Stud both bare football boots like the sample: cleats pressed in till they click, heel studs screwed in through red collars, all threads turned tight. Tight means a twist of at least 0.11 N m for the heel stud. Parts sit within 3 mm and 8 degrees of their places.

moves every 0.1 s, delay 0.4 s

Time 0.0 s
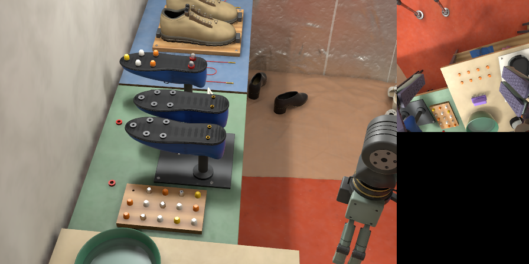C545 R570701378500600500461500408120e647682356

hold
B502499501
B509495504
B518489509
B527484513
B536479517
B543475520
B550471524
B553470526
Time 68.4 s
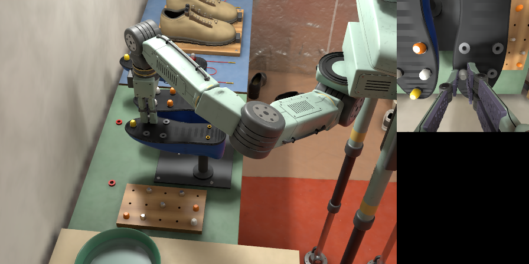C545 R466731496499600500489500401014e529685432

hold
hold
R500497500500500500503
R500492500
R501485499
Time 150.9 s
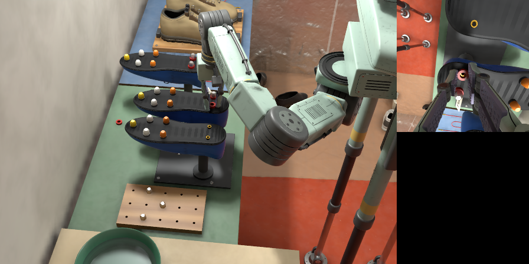C545 R509732509500600500400500492018e539682425

hold
hold
hold
R500497500
R500491500
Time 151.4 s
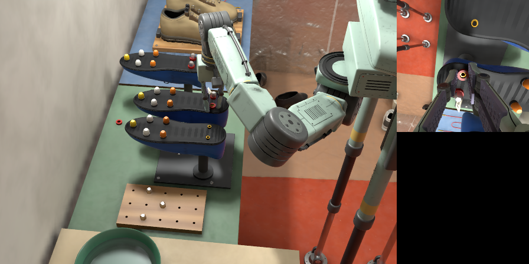C545 R509733510500600500400500492021e538683425

R499481499500497500503
R497469497500493500500e507484503
R490465490500489500500e511482502
R481468480500485500500e513486499
R471476470500482500500e514491496
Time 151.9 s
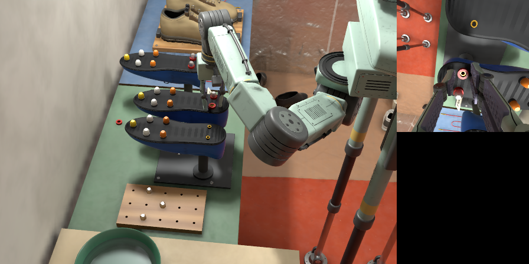C545 R509731509500600500400500492027e539682425

R465486464500481500500e512496495
R463494461500480500500e509499495
R463500461499480500500e505501496
R462504461499480500500e502502497
R462508462499481501500e500503498
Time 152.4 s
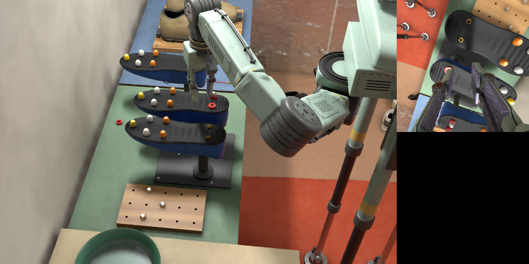C545 R499715500500600501406500467030e544676425

R463513462499481501500e498505498
R464518463500480501500e496507499
R468527468500480501500e494511498
R473536473499481501500e494514497
R480545481499480501500e495517495
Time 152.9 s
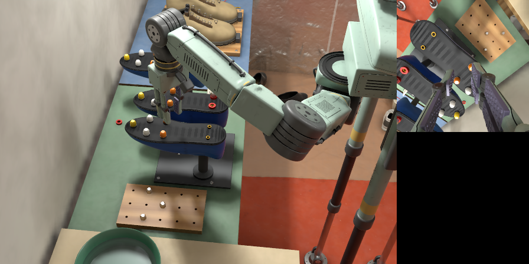C545 R479716480500600500423501436030e546676423

R489551490499480501500e497519493
R496555496500481501500e499519492
R499554499500481500500e499519493
R500551500500482500500e498518495
R500548501500483501500e497518496
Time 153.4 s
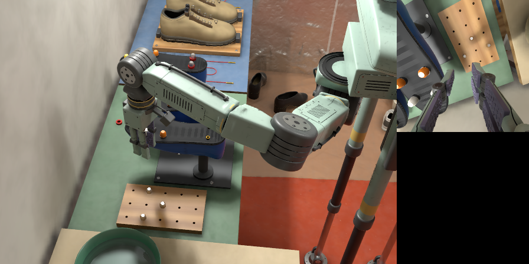C545 R465734465500600500452500413030e544683421

R500536501500487501500e499514496
R501524501500491500500
R501513501500495500500
R500506500
hold
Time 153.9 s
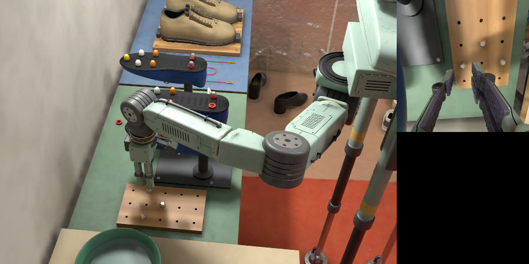C545 R465761465500600500482500402030e542692418

hold
hold
R500506500
R500512499
R500513499
R500509500
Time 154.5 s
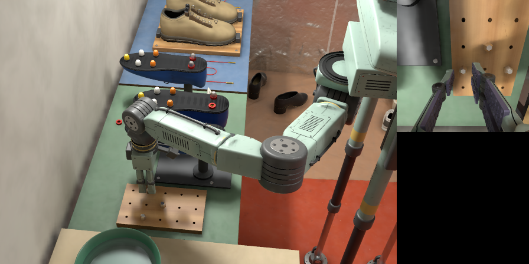C545 R465766465500600500489500401030e542696418

R500505500
R500503500
hold
hold
R500500500500500500470
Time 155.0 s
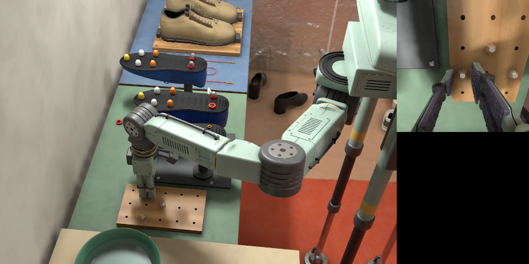C545 R465770465500600500489500401030e541698417

hold
hold
hold
hold
hold
hold
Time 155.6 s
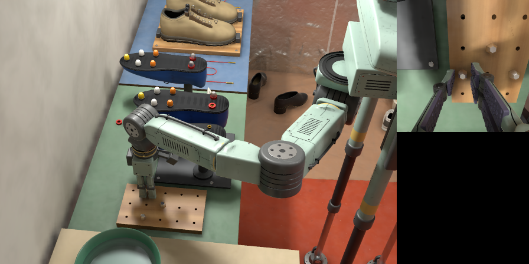C545 R465771465500600500489500401028e541699417

hold
R500499500
R500494500
R500486500500499500500e502490501
R500472500500495500500e504483502
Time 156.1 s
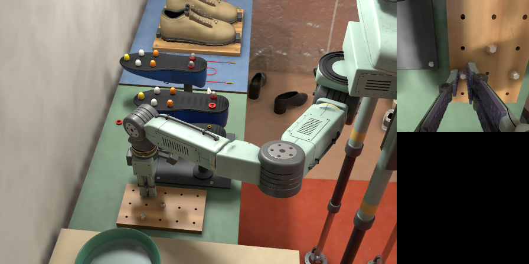C545 R465771465500600500489500401014e541699417

R500460500500491500500e504478504
R500450500500486500500e504474506
R500445500500483500500
R500443500500482500500e502484505
R501446501500482499500
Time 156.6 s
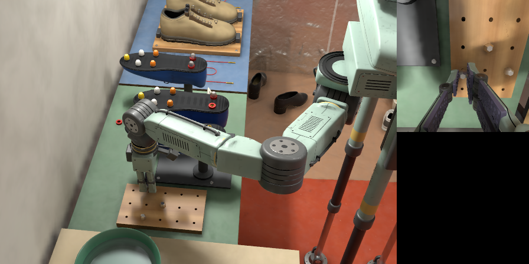C545 R465765465500600500491500400014e542695418

R504453504500484499500
R509459510500485500500
R520470521500484500500e504491502
R530478532500482500500e506493500
R536489538500482499500e505497499
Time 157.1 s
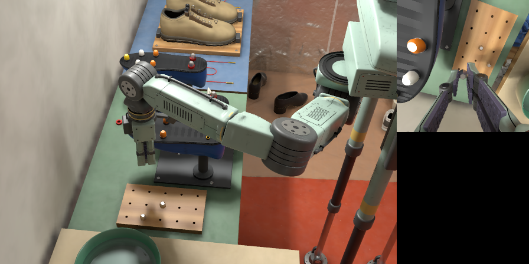C545 R465737465500600500521500402014e544684421

R539494541500482499500e503499499
R541498542501481499500e502498500
R541500542501481499500e497501501
R541501542501481499500e494500503
R539501541501482499500e489502505
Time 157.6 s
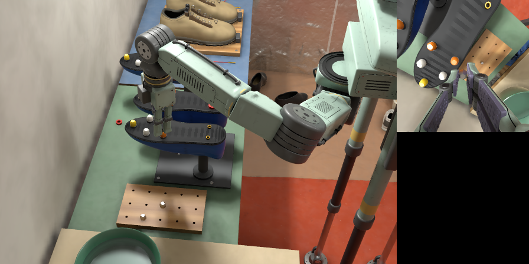C545 R477722477499600499549500413014e547677422

R537501539500483500500e488500508
R532501534501485499500e484505508
R523502524501489499500e487504507
R514503514501494499500e493501504
R507502507500497500500e498499502
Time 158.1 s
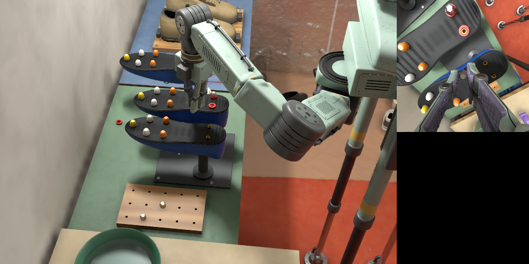C545 R498721498499600499576500435014e545677423

hold
hold
hold
R500508501
R500516501
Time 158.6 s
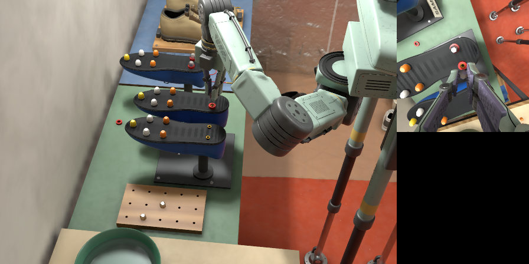C545 R509722509500600500586500448014e540677426

R500517501
R500513500
R500509500
R500507500
R500505500
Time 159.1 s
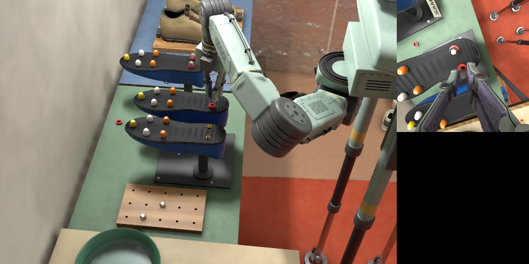C545 R509725510500600499586500449014e540678426

R501504501
R501503501500500500500
hold
hold
R501503501500523500500
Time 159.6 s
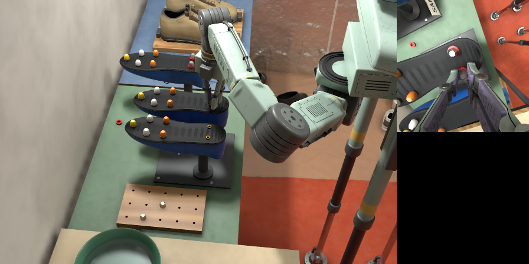C545 R509730509500600500586500449014e539680425

R501503501500546500500e485525500
R501503501500556499500e485525500
R501503501500558499500e492515500
R501503501500558499500e498505500
R501503501500558499500e497506500
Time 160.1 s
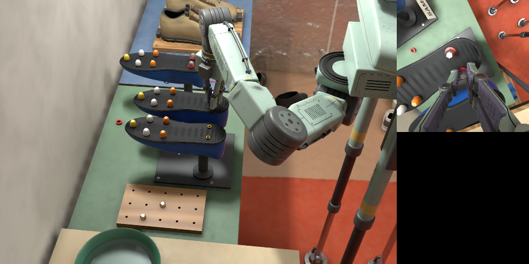C545 R509730509499600500573500432014e538682425

R501503501500559499500e498503500
R501503501500558500500e501498500
R501503501500558500500e499502500
R501503501500558500500e499502501
R501503501500559499500e501498500
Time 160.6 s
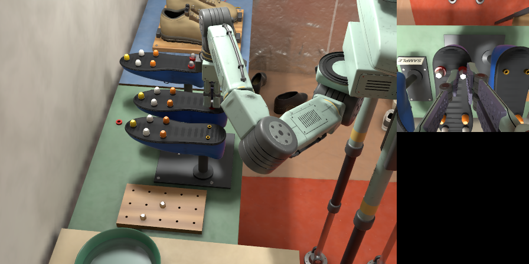C545 R509730510500600500479500402014e534689425

R501503501500559499500e499501501
R500503501500558500500e500501500
R500503501500558500500e501499500
R500503501500559500500e499502500
R500503501500558500500e499502500
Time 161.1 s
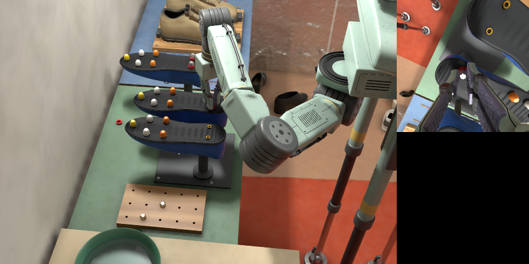C545 R509730510500600500405500469014e534689425

R500503501500559499500e498504500
R500503501500557499500e499503499
R500503501500558500500e501498500
R500503501500558500500e500501499
R500503501500558499500e499503499
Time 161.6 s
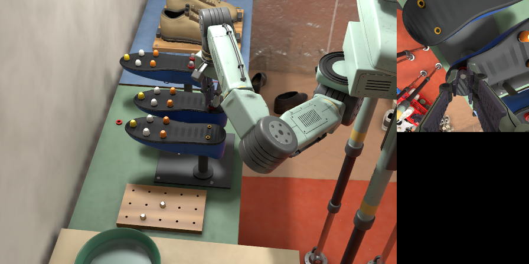C545 R509730509500600500425500566014e534689425

R500503501500559499500e501499500
R500503501500559499500e497505500
R501502501500557500500e495510500
R501502501500551499500e496508500
R501502502500543499500e495509500
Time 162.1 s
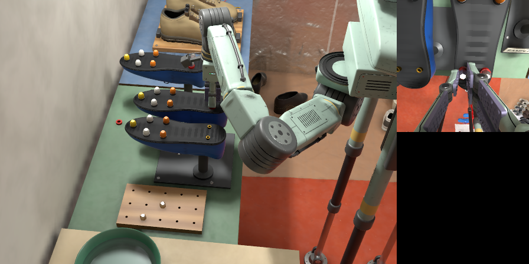C545 R509730509500600500508500600014e534689425

R501502502500527500500
hold
hold
hold
R501502501500501499510
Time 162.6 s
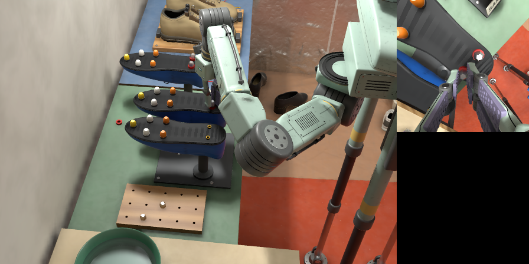C545 R509730509500600499588501547014e532692426

R501502501500501499508
hold
hold
R500499500501495500500
R500498500500488500500
R500498500500475500500e508485499
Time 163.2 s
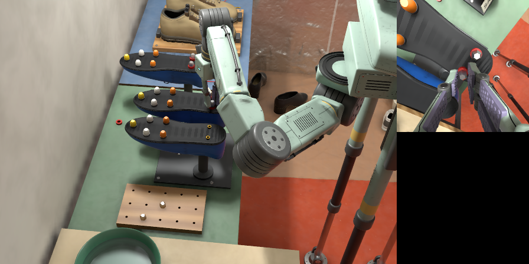C545 R509730510500600499590500543020e531693426

R500499500500459500500e514476498
R500500500500448500500e517471499
R499500500500445501500
R500500500500445501500e509486500
R500500500500444500500e504494500
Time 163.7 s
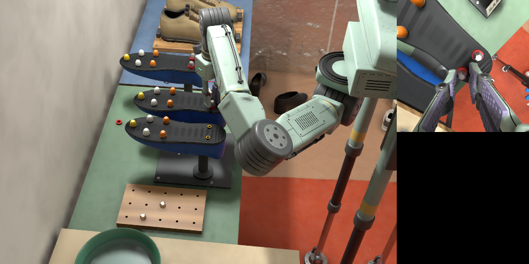C545 R509730510500600500581500559022e533691426

R500500500501444500500e502498500
R500500500500445500500e500501499
R500500500500444500500e500500500
R500500500500445500500e501499500
R500500500500445500500e500501499
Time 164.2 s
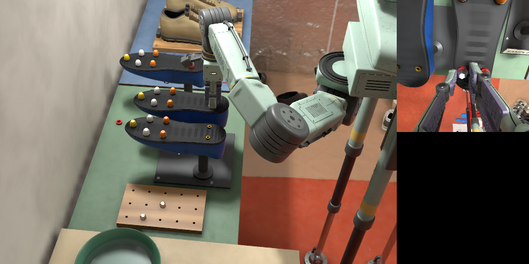C545 R509730510500600500495500600022e539680426

R500500500500445500500e497505499
R500500500500444500500e500499500
R500500500500444500500e501498500
R500500500500445500500e499502500
R500500500500444500500e501499500
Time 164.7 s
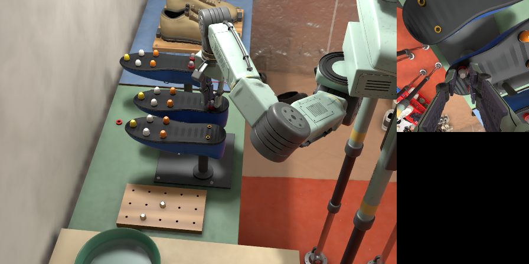C545 R509730510500600500418500558022e539680425

R500500500500444500500e501498500
R500500500500445500500e499502500
R500500500500444500500e501499500
R500500500500443500500e501498500
R500500500500444500500e499501500
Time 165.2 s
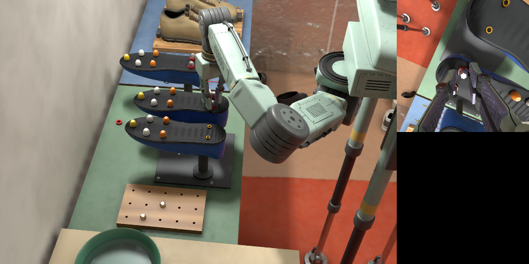C545 R509730510500600500412500452022e539680425

R500501500500445500500e498504499
R500500500500444500500e500500500
R500499500500443500500e500500500
R500500500500450500500e501498500
R500501500500462500500e498503500
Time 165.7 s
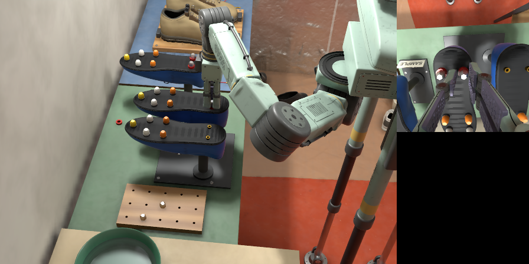C545 R509730510500600500483500401022e539680425

R500500500500474500478e497506499
R500500500500486500500
R500500500500495500500
R500500500
R500500500500512500500
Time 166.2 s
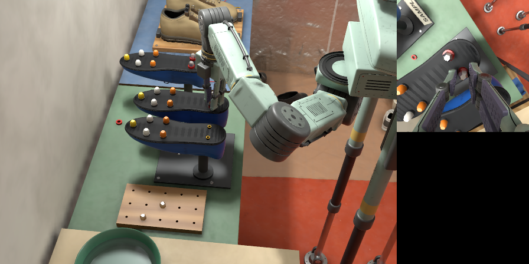C545 R509730510500600500575500434022e539680426

R500500500500534500500
R500500500500551500500e484527500
R500500500500557500500e491515500
R500500500500557500500e497505500
R499500501500556500500e500501499
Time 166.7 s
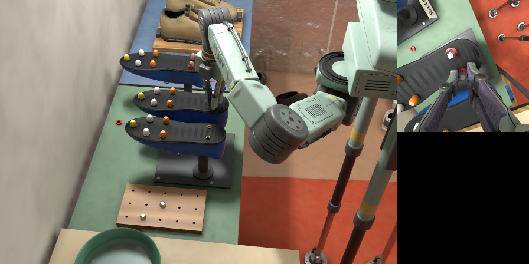C545 R509730510500600500582500443014e538682425

R499500501500556500500e501498500
R499500501500556500500e500499500
R499500501500558500500e499501500
R499500502501557500500e501499500
R500500502501557500500e501499500
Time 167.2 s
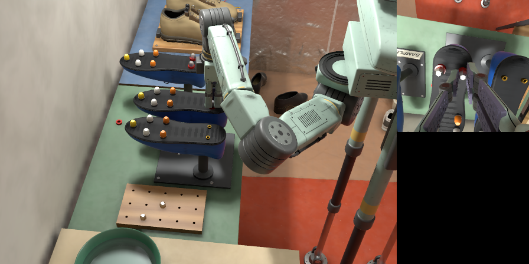C545 R509730509500600500493500400014e534689425

R500500502501556500500e498503501
R500500502501557500500e499501501
R500500502501558500500e501499500
R501500503500557500500e499500501
R501500503500558500500e499499501
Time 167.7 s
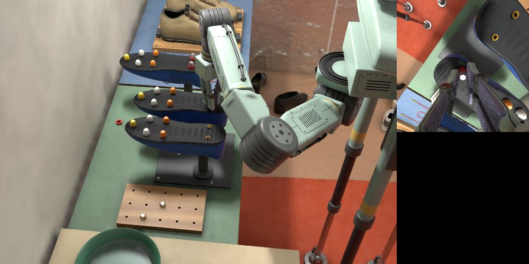C545 R509730509500600500411500454014e534689425

R501500502501557499500e501498500
R501500502501558499500e500501500
R502500502501557499500e500501500
R502500502500558499500e500498500
R502500502500556499500e499499501
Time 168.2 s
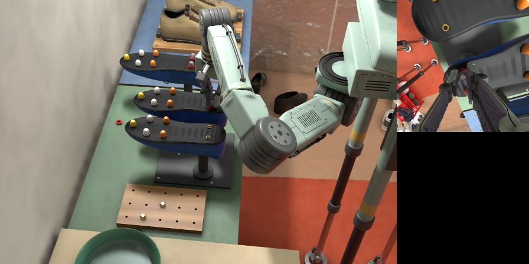C545 R508730509499600499415500553014e534689425

R502500502500557499500e500499500
R502500501500557499500e498504500
R502500501500557499500e499502500
R502500501500554499500e495508501
R502500501500547499500
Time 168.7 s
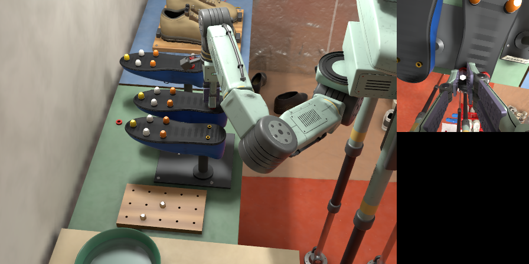C545 R508730509500600500502500600014e534689425

R502500500500535499500e491516502
R501500500500517499500
hold
hold
R501500500500499500510
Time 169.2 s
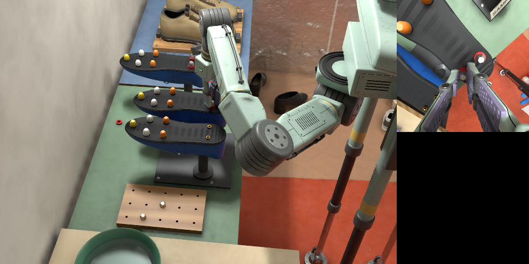C545 R508730510499600500584501554014e532693426

R501500500500500500508
hold
hold
R500500500500496499500
R500500500500476500500e506488499
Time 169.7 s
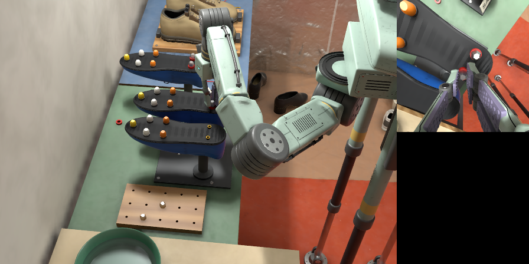C545 R508730510500600500591500541014e531695426

R500500500500455500500e513476498
R500500500500444500500e517470498
R500500500500443500500e518469499
R499499500500443500500
R500499500500443500500e509486500
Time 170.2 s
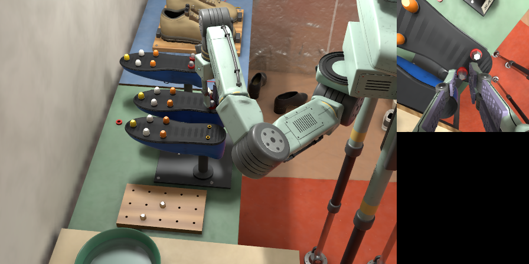C545 R509730510500600500589500545022e532693426

R500500500500442501500e502499499
R500500500500442500500e497506499
R500500500500443500500e501500499
R500500500500443500500e501499500
R500500500500442500500e500501499
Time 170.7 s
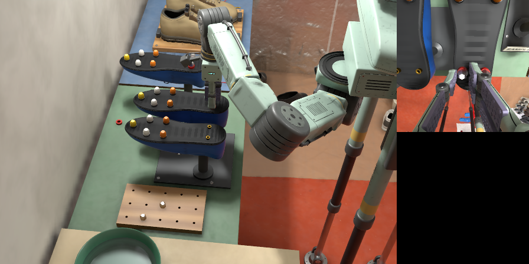C545 R509730510500600500500500600022e539680426

R500500500500442500500e500501499
R500500500500442500500e500500500
R500500500500443500500e501499500
R500500500500442500500e501499500
R500500500500442500500e500500500
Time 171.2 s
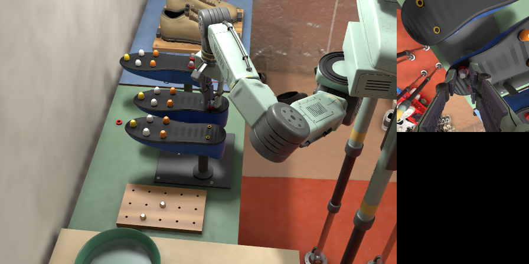C545 R509730510500600500420500560022e539681425

R500500500500443500500e498503500
R500500500500443500500e501498500
R500500500500444500500e502497501
R500500500500443500500e499501500
R500500500500443500500e497505500
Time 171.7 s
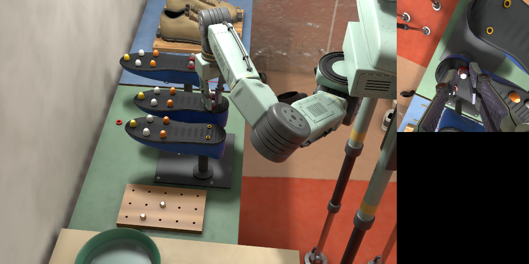C545 R509730510500600500413500451022e539680425

R500500500500442500500e498502500
R500500500500443500500e500500500
R500500500500445500500e501498500
R500500500500454500500e500500500
R500500500500465500478
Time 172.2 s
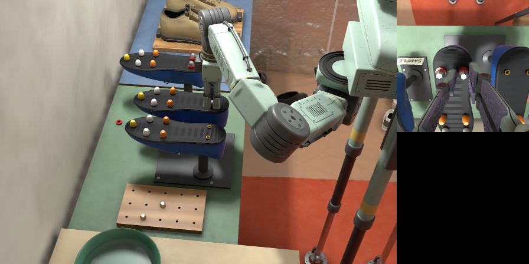C545 R509730510500600500489500401022e539681425

R500500500500480500500
R500500500500491500500
R500500500500497500500
R499500500500503500500
R499500500500523500500
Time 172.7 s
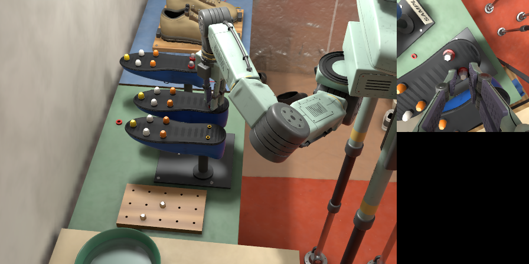C545 R509730510500600500573500431022e540680425

R499500500500544500500
R499500500500555500500
R499500501500556500500e489519500
R499500501500556500500e497505500
R499500501501557500500e501499500
